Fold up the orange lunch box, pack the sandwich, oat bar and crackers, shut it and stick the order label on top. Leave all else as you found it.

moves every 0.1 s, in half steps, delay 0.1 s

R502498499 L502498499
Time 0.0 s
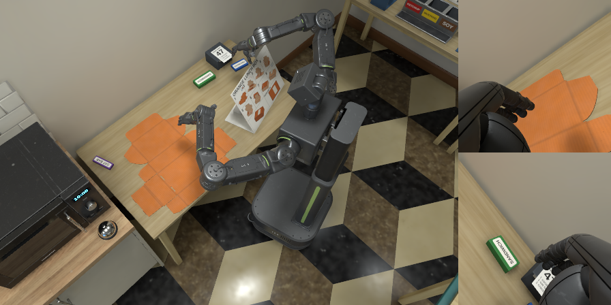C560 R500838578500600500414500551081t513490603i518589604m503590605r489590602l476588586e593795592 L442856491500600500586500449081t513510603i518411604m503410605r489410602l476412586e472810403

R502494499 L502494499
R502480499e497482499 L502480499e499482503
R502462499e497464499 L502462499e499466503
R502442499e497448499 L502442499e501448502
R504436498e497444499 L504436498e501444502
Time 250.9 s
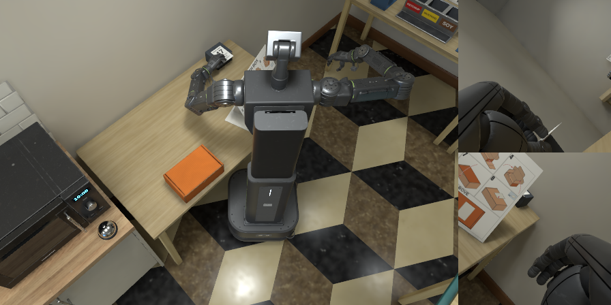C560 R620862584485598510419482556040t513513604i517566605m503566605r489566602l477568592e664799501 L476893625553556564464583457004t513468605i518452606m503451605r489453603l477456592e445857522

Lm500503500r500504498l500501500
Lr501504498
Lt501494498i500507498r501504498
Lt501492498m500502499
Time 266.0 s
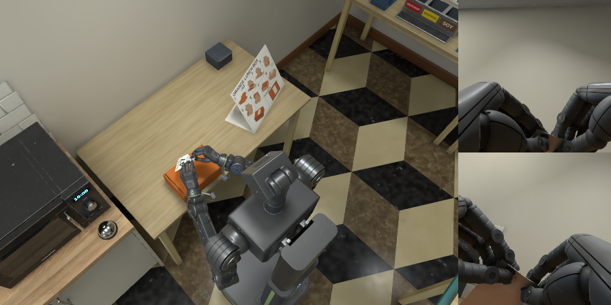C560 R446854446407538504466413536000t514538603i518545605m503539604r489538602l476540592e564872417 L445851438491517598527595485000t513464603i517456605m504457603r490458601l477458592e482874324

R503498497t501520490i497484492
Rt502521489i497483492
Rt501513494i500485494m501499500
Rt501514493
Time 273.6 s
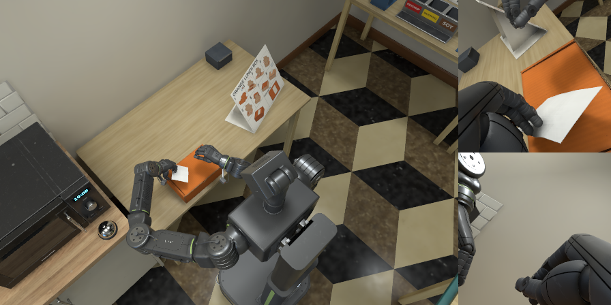C560 R450856451420551533456414526000t524543603i514542603m503541605r489542602l476544592e567872419 L419872434505600494447498415036t512485604i518436605m503436605r490435602l477434592e411820345

R508520512531534471500e479506475 Lr500499500l500499500
R507524511531534471500e477506481
R505526509531534471500e477502494
R502532510530532473500e475502503
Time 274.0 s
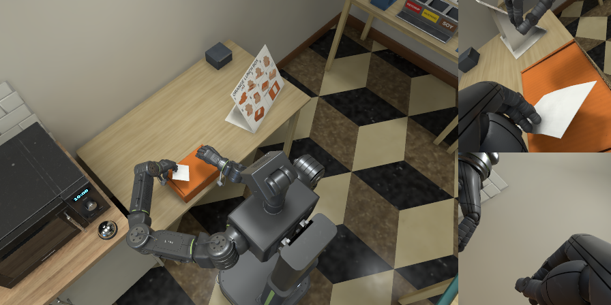C560 R451860454436554555447417520000t524543603i514542603m503541605r489542602l476544592e565873416 L419872434505600494447498415041t512488604i518433605m503434605r490433602l477431591e411820345

R500546510526526477500t497496501e480498515
R499552507520520485500e483498512
R499542504512512492500
hold
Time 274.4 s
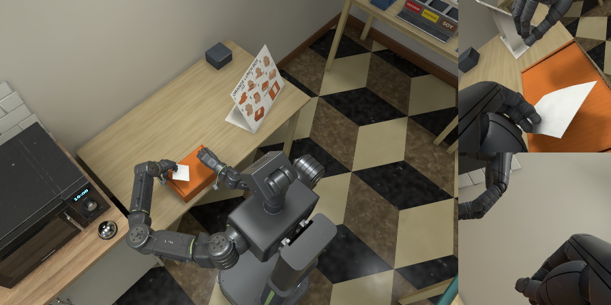C560 R452866456453552572440422517000t524543602i514542603m503541605r489542602l476544592e562873417 L419872434505600494447498415042t512488604i518433605m503434605r490433602l477431592e411820345

hold
hold
R503500500
hold
Ri496502501 L502484504
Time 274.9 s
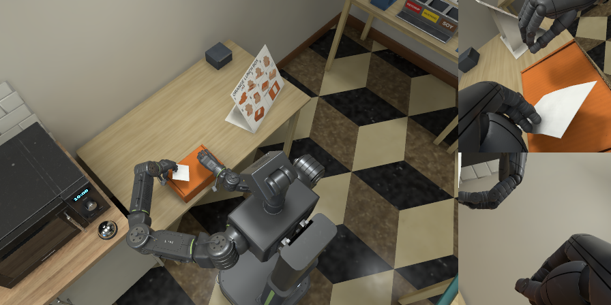C560 R452869456456551574439423517000t524542602i514542603m503541605r489542602l476544592e561873417 L419872434505600494447498415042t512488604i518433605m503434605r490433602l477431592e411820345

L502466510
L501448514
L503442515
L503438515
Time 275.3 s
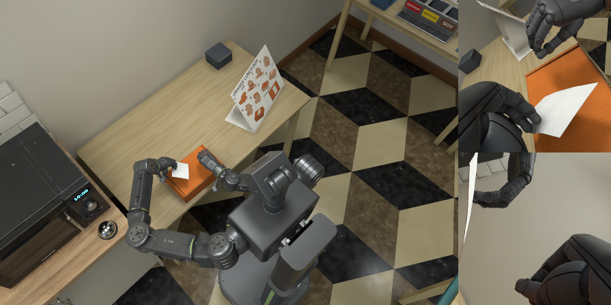C560 R452869456456551574439423517000t524542602i514542604m503541605r489542602l476544592e561872417 L419867436505600494447498415042t512488604i518433605m503434605r490433602l477431592e411818346

Ri496502500 L505438517
L504450514
L504468508
hold
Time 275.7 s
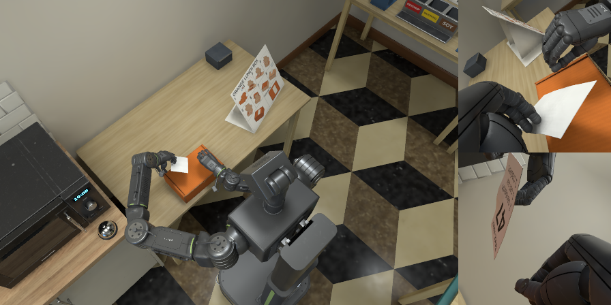C560 R452869456456551574439423517000t524542602i514542604m503541605r489542602l476544592e561872417 L420858438505600494447498415042t512488604i518433605m503434605r490433602l477431592e410814348

hold
hold
hold
hold
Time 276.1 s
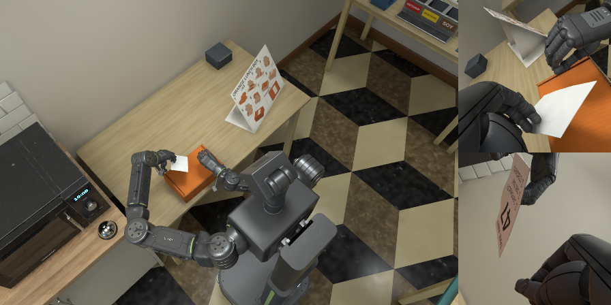C560 R452869456456551574439423517000t524542602i514542604m503541605r489542602l476544592e561872417 L420857438505600494447498415042t512488604i518433605m503434605r490433602l477431592e410814349

R512492489510496485500t500495502i496503501m500501500r500501500
R522484476520490472500t499488503i496509502m500507501r500507501l499506501 L503498500499502502500t500503500i500498500m500497500r500497500l500498500
R529478467529486461500t498477503i495518502m500518502r500515501l499516501 L509496508497504513500t500508500i500492500m500491500r500492500l500493500
R531476466532484457500t495475501i496521500m500519500r500518500l500516500 L519492518493508525500t500512500i500488500m500488500r500488500l500490499
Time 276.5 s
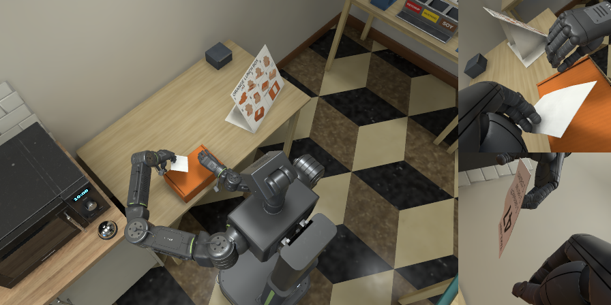C560 R453868454458550576432427511000t523535605i513547605m503545606r489546603l476547593e562872418 L420857438504600494447497416044t512489604i518432605m503432605r490431602l477429592e410814349

R529476467534484455500t494482499i497516499m500512499r500512499l501514499 L527488524492510535500r500491500
R528478469534484455500t495491499m500508499r500509499l501509499 L530486527491512539500e509462549
R526478472534484455500t496497499m501503499l501505499 L530486527490512541500l500498499
R523476472534484455500t497500500e505480558 L530488527489512542500
